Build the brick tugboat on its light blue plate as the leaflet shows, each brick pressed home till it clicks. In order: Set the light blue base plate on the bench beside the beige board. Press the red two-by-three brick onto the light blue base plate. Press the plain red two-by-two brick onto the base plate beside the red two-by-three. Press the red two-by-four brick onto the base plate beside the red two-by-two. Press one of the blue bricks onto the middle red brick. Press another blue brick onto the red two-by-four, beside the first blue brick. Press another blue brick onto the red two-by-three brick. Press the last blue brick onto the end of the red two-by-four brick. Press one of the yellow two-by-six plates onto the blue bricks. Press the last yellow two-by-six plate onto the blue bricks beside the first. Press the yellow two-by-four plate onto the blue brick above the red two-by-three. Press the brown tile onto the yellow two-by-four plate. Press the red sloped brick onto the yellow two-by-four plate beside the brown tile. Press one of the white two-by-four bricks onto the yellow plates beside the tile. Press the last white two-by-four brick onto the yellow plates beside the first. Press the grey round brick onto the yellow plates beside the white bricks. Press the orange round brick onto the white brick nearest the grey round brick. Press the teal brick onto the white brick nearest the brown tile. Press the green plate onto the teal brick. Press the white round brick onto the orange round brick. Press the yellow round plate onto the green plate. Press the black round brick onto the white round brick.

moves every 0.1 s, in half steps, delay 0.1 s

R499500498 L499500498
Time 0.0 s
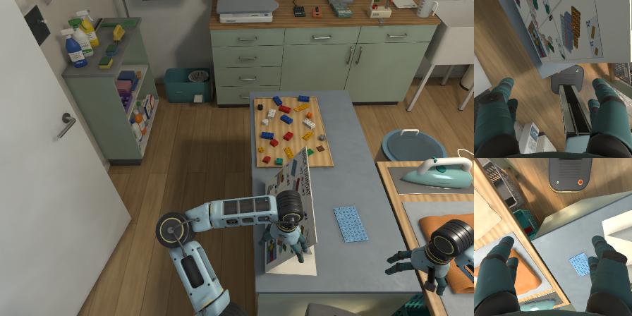C549 R616723337500600500410500543112t519434631i519566631m481566631r481434631e649682269 L527730364500600500590500457112t519566631i519434631m481434631r481566631e452688355

B501499504
B502495515
B504490529
L501498497 B507486542
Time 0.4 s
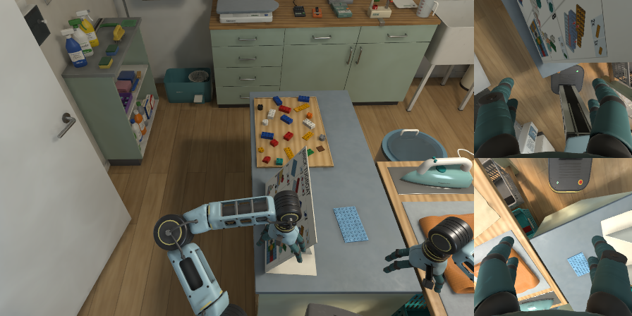C549 R614723341500600500408500539112t519434631i519566631m481566631r481434631e651682275 L524730363500600500592500461112t519566631i519434631m481434631r481566631e450688351

B509483554
B510480563
B511478568
B512478571
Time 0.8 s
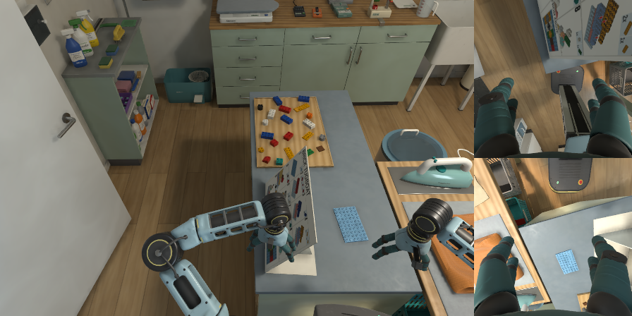C549 R609724354500600500403500524112t519434631i519566631m481566631r481434631e655682291 L516730361500600500597500476112t519566631i519434631m481434631r481566631e446688340

B512478572
R499498498 B511478569
B510480562
B509483552
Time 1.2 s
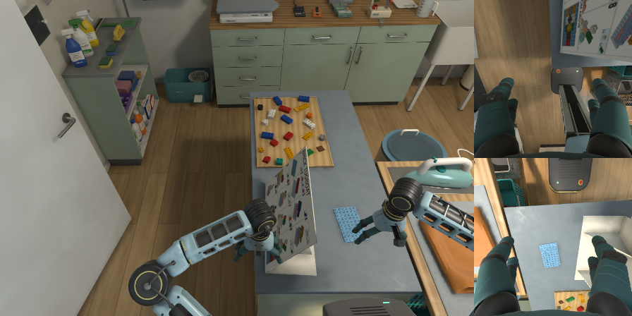C549 R597723371500600500400500500112t519434631i519566631m481566631r481434631e656682323 L505730356500600500600500499112t519566631i519434631m481434631r481566631e441688316

B507487541
B504491528
B502496514
hold
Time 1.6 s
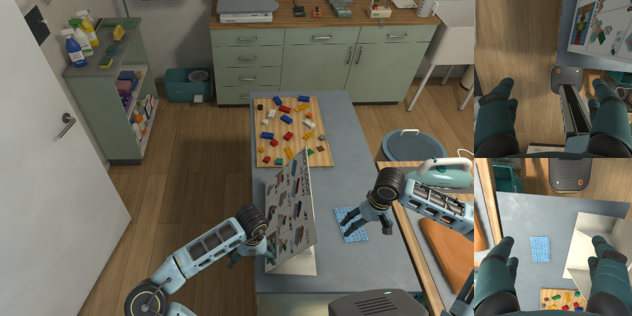C549 R592723376500600500400500492112t519434631i519566631m481566631r481434631e655682334 L502730354500600500600500508112t519566631i519434631m481434631r481566631e441688308

hold
hold
hold
hold
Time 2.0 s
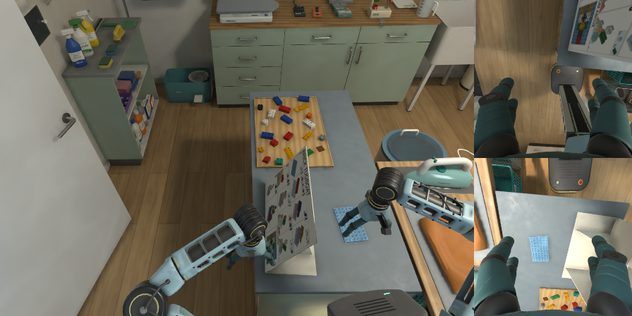C549 R592723376500600500400500491112t519434631i519566631m481566631r481434631e654682334 L501730353500600500600500508112t519566631i519434631m481434631r481566631e441688308

hold
hold
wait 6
R505514509t500502500i500498500m500498500r500502500
R509534524t500512500i500488500m500488500r500512500
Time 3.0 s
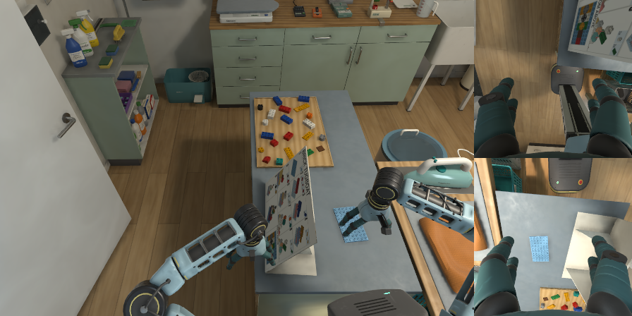C549 R592723376500600500400500491112t519434631i519566631m481566631r481434631e654682334 L501730353500600500600500508112t519566631i519434631m481434631r481566631e441688308

R517564545
R523588564t500511500i500489500m500489500r500511500
R529612581t500511499i500490499m500490499r500510499e494542530
R534628594t500511497i500489499m500489499r500511499e488546535
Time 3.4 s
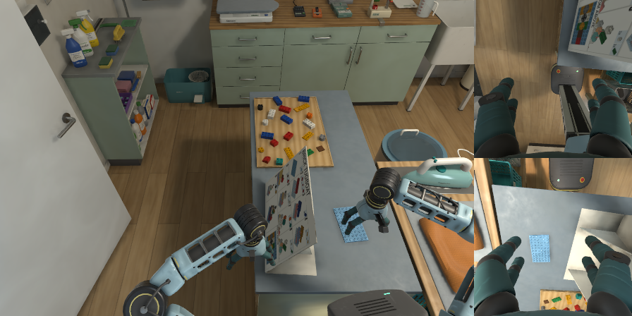C549 R594734384500600499400500491090t519447631i519554632m481554632r481446632e654688338 L501730353500600500600500508112t519566631i519434631m481434631r481566631e441688308

R536636600t500511492i500489495m500489495r500511495e479550540
R539640601t500516485i500488488m500488488r500512488e474556542
R539640601504498499500t500515483i500483482m500483482r500517482
R539640601t500512486i500486484m500486484r500514484
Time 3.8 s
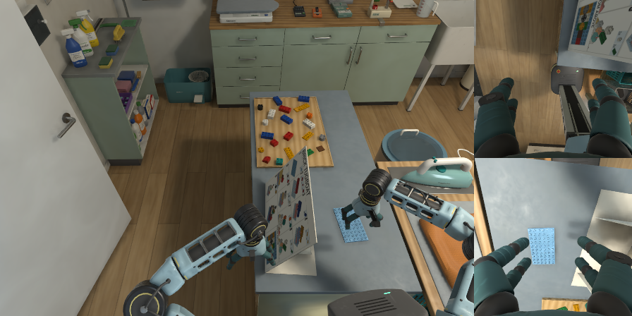C549 R600755400500600498400500491059t519465621i519540625m481540625r481460625e650696345 L501730353500600500600500508112t519566631i519434631m481434631r481566631e441688308

R536632593t500508491i500489488m500489488r500511488
R531620580t500509496i500492493m500492493r500508493
R522598556t500510498i500492496m500492496r500508496
R513572534t500505500i500491498m500491498r500509498e472538517
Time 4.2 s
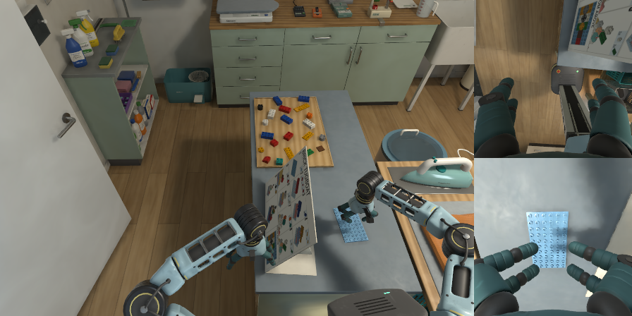C549 R606776415500600498400500491032t519477609i519525611m481525611r481475611e643707351 L501730354500600500600500508112t519566631i519434631m481434631r481566631e441688308

R508544516t500503500i500495499m500495499r500505499e483522511
Rt500503499i500498498m500498498r500502498e490508506
Rt500502500i500497500m500497500r500503500
Rt500501499i500497499m500497499r500503499
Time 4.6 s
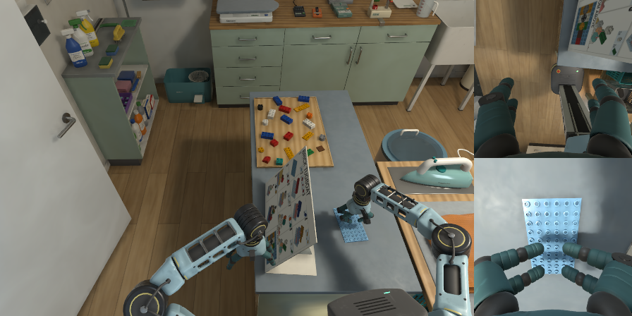C549 R607784418500600499400500490021t519482609i519519609m481519609r481481609e642710352 L501730353500600500600500508112t519566631i519434631m481434631r481566631e441688308

Rt500500501i500497500m500497500r500503500
Rt500502499i500498499m500498499r500502499
Rt500500501i500499500m500499500r500501500
hold
Ri500500501m500500501r500500501
R500496496
hold
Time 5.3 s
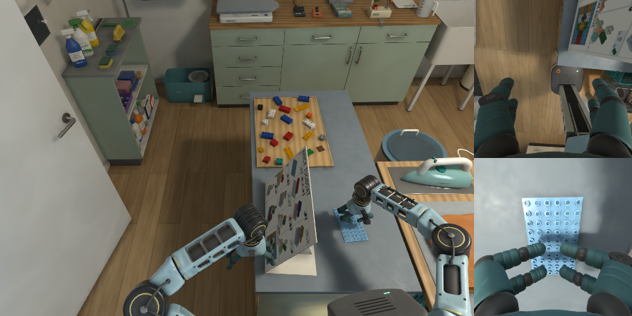C549 R607784418500600500400500491017t519484609i519516609m481516609r481484609e642709352 L501730353500600500600500508112t519566631i519434631m481434631r481566631e441688308

hold
hold
R499514498
R499528498
R499546498501500502500
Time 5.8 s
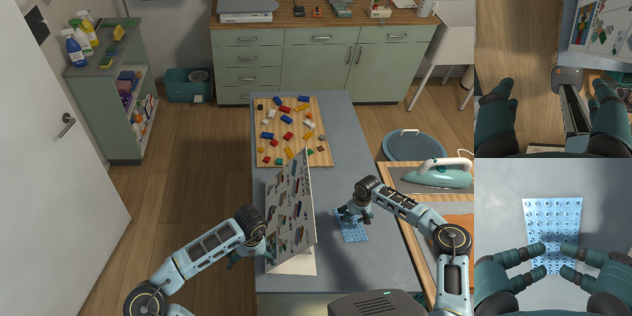C549 R607784418500600500400500491017t519483609i519517609m481517609r481483609e642709352 L501730353500600500600500508112t519566631i519434631m481434631r481566631e441688308

R500554500
R500552500
R499542498
R501526497
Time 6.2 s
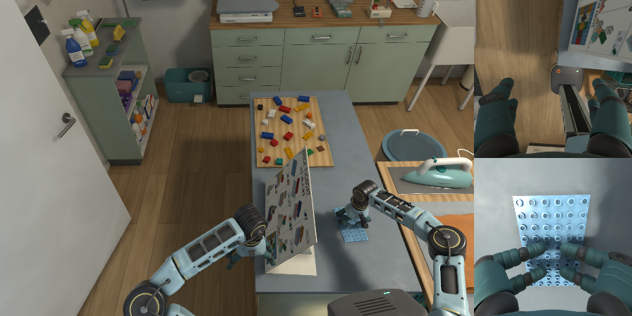C549 R607793418500600500400500491017t519483609i519517609m481517609r481483609e640715353 L501730353500600500600500508112t519566631i519434631m481434631r481566631e441688308

hold
R501506497
hold
hold
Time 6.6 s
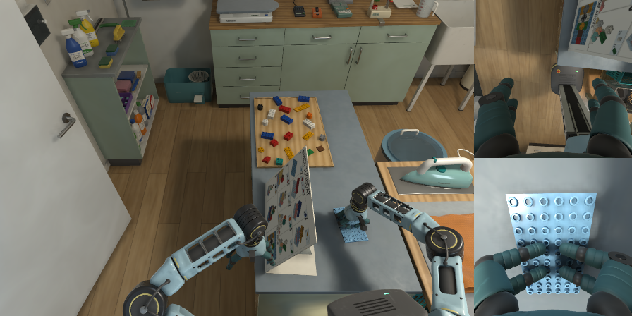C549 R607795418500600500400500491016t519484609i519516609m481516609r481484609e640715353 L501730353500600500600500508112t519566631i519434631m481434631r481566631e441688308

Ri500496501m500495501r500505500
Rm500495500
Ri500496500r500503500
R501506497t500501499i500499499m500499498r500502498
Rt500503498i500497497m500496497r500505496
Rt500505497i500495496m500494495r500508494
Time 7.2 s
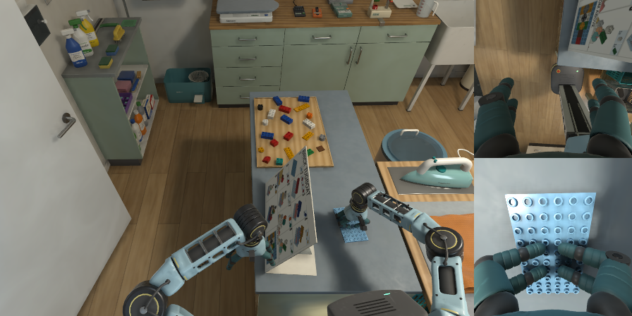C549 R607795418500600500400500491014t519484609i519514609m481514609r481484609e640715353 L501730353500600500600500508112t519566631i519434631m481434631r481566631e441688308

R501502497i500494496
R504484494
R513460489
R536436471e547458477
R564424449
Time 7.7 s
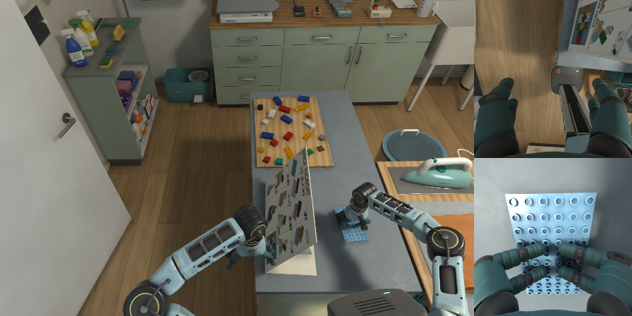C549 R607793418500600500400500491014t519484609i519514609m481515609r481484609e641714353 L501730354500600500600500508112t519566631i519434631m481434631r481566631e441688308

R594422427
R616424412
R626428404
R631430400
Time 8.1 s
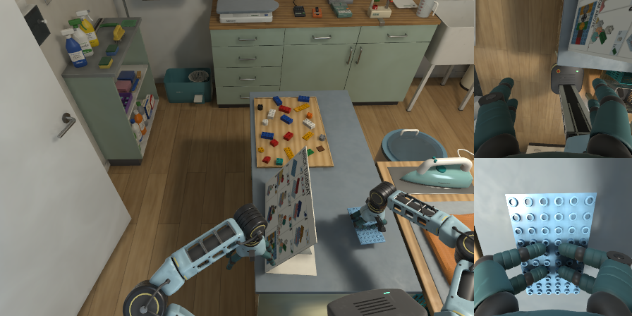C549 R622780407500600501400500491014t519484609i519514609m481515609r481484609e662706339 L501730353500600500600500508112t519566631i519434631m481434631r481566631e441688308

R630430398e596502381
R632430397e583512376
R630432398
R629432396496500500500
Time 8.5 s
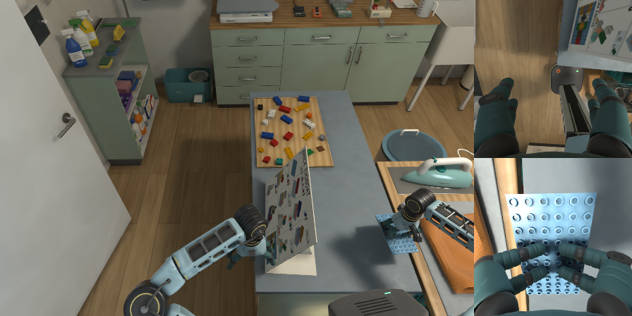C549 R644768391499600502400500491014t519484609i519514609m481515609r481484609e677708317 L501730353500600500600500508112t519566631i519434631m481434631r481566631e441688308

R629432396
R630432398
R632432397
R630432398
